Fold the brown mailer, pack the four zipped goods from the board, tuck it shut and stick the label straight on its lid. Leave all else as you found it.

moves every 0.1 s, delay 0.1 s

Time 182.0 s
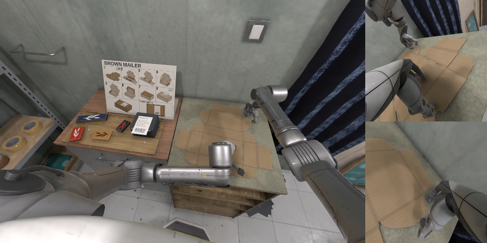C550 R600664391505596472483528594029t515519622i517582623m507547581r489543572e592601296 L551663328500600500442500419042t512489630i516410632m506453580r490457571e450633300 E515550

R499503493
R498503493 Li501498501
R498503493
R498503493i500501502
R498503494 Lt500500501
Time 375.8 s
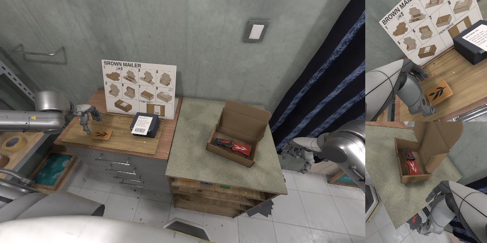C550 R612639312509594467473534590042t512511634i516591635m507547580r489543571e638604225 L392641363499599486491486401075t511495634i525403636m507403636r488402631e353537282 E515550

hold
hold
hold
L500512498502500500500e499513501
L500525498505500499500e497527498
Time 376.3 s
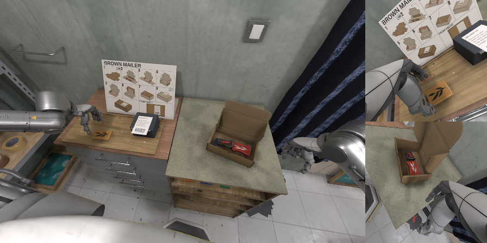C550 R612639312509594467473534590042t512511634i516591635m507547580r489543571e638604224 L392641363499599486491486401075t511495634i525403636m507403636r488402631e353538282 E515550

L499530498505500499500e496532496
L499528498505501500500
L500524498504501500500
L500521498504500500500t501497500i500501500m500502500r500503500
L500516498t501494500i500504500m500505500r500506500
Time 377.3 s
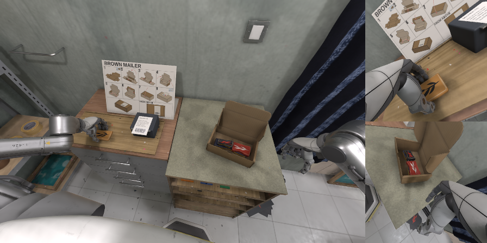C550 R612640312509594467473534590042t512511634i516591635m507547580r489543571e638604225 L392660364499600498490498400065t512489634i525407636m506408635r488408631e352560277 E515550

Lt500490500i500506500m500504500r500505500
Lt500491499i500508500m500505500r500506500
Lt500491499i500508500m500506500r500502500
Lt500491499
Lt500490499i500507500
Lt500490499m500505500
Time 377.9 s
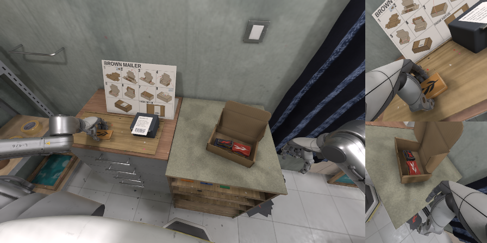C550 R612640312509594467473534590042t512511634i516591635m507547580r489543571e638604225 L392660364499600499490498400056t513483634i525410636m506410635r488411631e352560277 E515550

Lt500490499
Lt500490499
L500500497t500490499
L500492497497500500500t500490498m500506499
L500482498496500500500t500490498
L501472499495500500500t500489498m500505499
L502467496494500501500t500489499
L506458493493500501500t500489499m500504500
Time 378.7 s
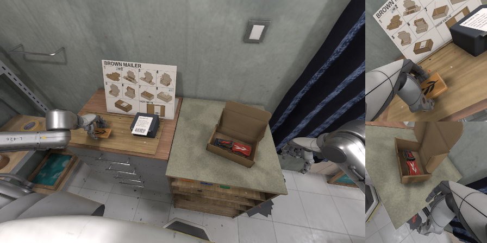C550 R612639312509594467473534590042t512511634i516591635m507547580r489543571e638604224 L393654363500600494490494401056t513483634i525411636m506411635r488411631e352552279 E515550

L513452489492501501500t500489499
L527457488494505500500t501489499
L541468489497510500500t501489499
L551480491499513499500t501489499
L555488493500514499500t501489499
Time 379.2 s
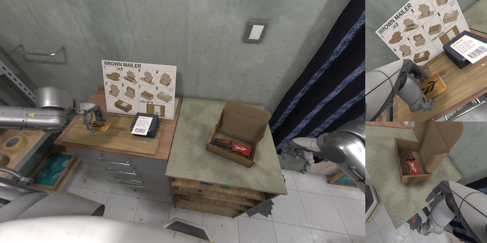C550 R612640312509594467473534590042t512511634i516591635m507547580r489543571e638604225 L403634359497599484483484403056t513483634i525411636m506411636r488411631e354532282 E515550

L556492494501514499500t501489499
L556493494501514499500t501489499
L556494493501514499500t501489499
L556496493501514498500
L556498494501514498500
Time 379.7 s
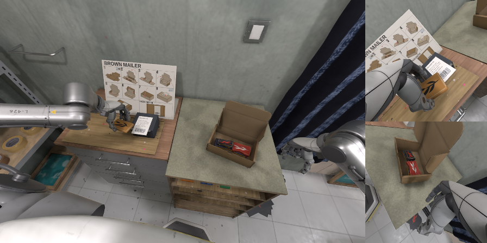C550 R612640312509594467473534590042t512511634i516591635m507547580r489543571e638604224 L436629355494599486456485411056t513483634i525411636m506411636r488411631e357552293 E515550

L556499494501514498500
L555501493502514498500e523536532
L555502493502514499500e528535534
L555504493501514499500
L555505494501514499500
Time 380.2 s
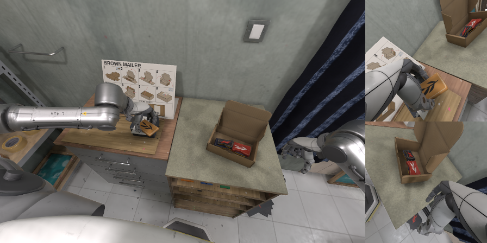C550 R611639312509594467473534590042t512511634i516591635m507547580r489543571e638604224 L462629352493599490437488424056t513483634i525411636m506411636r488411631e366567306 E515550

L555507494502514498500
L555507494502514498500
L554507493501514498500
L554508493501513499500
L554508493502513499500
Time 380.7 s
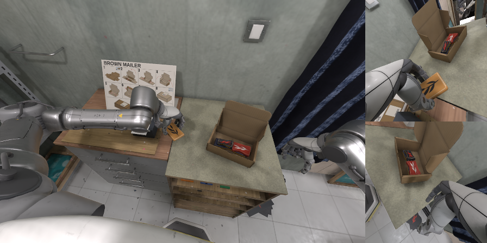C550 R611639312509594467473534590042t512511634i516591635m507547580r489543571e638604224 L492634349493600494419491443056t513483634i525411636m506411636r488411631e387584322 E515550

L554506491502512498500
L553505487
L551503484501499498500e550520512
L551501481501492498500
L550500478501487498500
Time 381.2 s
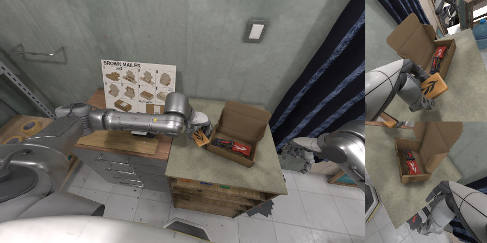C550 R611639312509594467473534590042t512511634i516591635m507547580r489543571e638604224 L521637344494600497411493455056t513483634i525411636m506411636r488411631e413595331 E515550

L549499476502486498500
L549499477502486498500
L547500482501485498500
L544501489501483498500e556511491
L538502499502482499500
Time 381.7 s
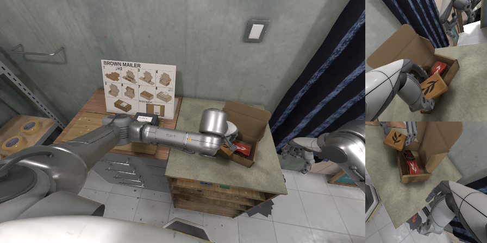C550 R611639312509594467473534590042t512511634i516591635m507547580r489543571e637604224 L550638333498600497427496431056t513483634i525411636m506411636r488411631e450608328 E515550

L534503507502481499500
L531504511502481498500
L529504511502482498500
L517502507502489499500
hold
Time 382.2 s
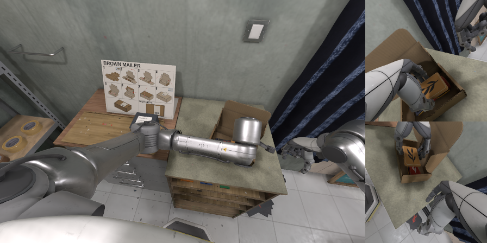C550 R611639312509594467473534590042t512511634i516591635m507547580r489543571e637604224 L567640336500600499452499412056t513483634i525411636m506411636r488411631e468610323 E515550

L498499501501499499500
L497499500
hold
hold
hold
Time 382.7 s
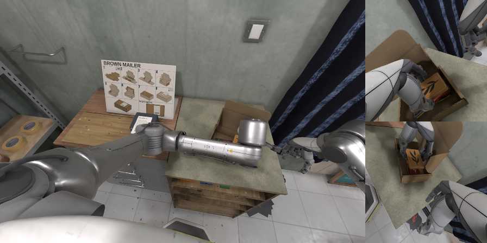C550 R611639312509594467473534590042t512511634i516591635m507547580r489543571e637604224 L568640337500600500455500411056t513483634i525411636m506411636r488411631e470610322 E515550

L498499500
L497499500
L497499500
hold
hold
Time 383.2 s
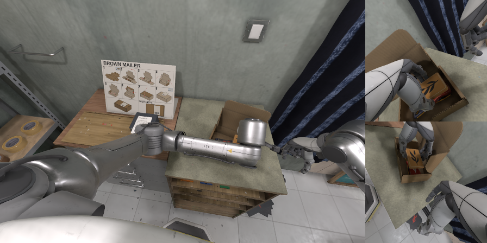C550 R611639312509594467473534590042t512511634i516591635m507547580r489543571e637604224 L568640337500600500455500411056t513483634i525411636m506411636r488411631e470610322 E515550

Li498506500m500505499r501502500
L500505501
L501516504
L501522506e500502498
L501521506500500500500e500502499
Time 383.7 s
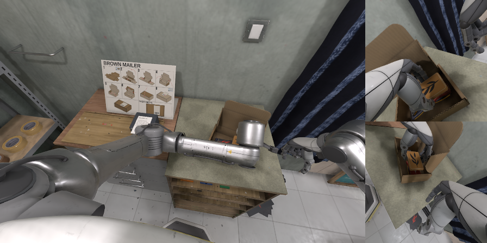C550 R611639312509594467473534590042t512511634i516591635m507547580r489543571e637604224 L568645338500600500455500411056t513483634i524411636m506411635r489411631e469611322 E515550

L500518503e500503498
L500514500
L499508500t501494500i500503500m500502500r500501500
L498504499t500499500i501500500m500500501r499500500
Lt500501500i500499500m500499500r500499500
